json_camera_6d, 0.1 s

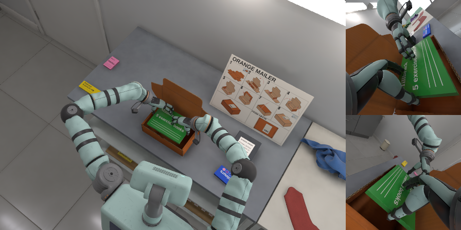R 36 62 1535, -16 39 91, -81 -58 11, 74, tips 13 -2 105, 18 84 105, 4 84 105. L -51 -12 1576, 16 49 85, -98 1 18, 73, tips 14 3 105, 18 -84 105, 3 -84 105. Base. Camera 2300, 1 -48 -87
{"right": {"position": [0.036, 0.062, 1.535], "rotation": [-0.569, 0.715, -0.406, -0.807, -0.581, 0.107], "gripper": 0.074, "thumb": [0.013, -0.002, 0.105], "index": [0.018, 0.084, 0.105], "middle": [0.004, 0.084, 0.105]}, "left": {"position": [-0.051, -0.012, 1.576], "rotation": [-0.078, 0.870, -0.487, -0.984, 0.011, 0.178], "gripper": 0.073, "thumb": [0.014, 0.003, 0.105], "index": [0.018, -0.084, 0.105], "middle": [0.003, -0.084, 0.105]}, "base": [0.000, 0.000, 0.000]}

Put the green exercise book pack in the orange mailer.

{"right": {"position": [0.036, 0.060, 1.539], "rotation": [-0.569, 0.715, -0.407, -0.807, -0.581, 0.107], "gripper": 0.072, "thumb": [0.014, 0.000, 0.105], "index": [0.018, 0.084, 0.105], "middle": [0.004, 0.084, 0.105]}, "left": {"position": [-0.048, -0.012, 1.578], "rotation": [-0.077, 0.869, -0.489, -0.984, 0.013, 0.177], "gripper": 0.071, "thumb": [0.014, 0.000, 0.105], "index": [0.018, -0.084, 0.106], "middle": [0.003, -0.084, 0.105]}, "base": [0.000, 0.000, 0.000]}
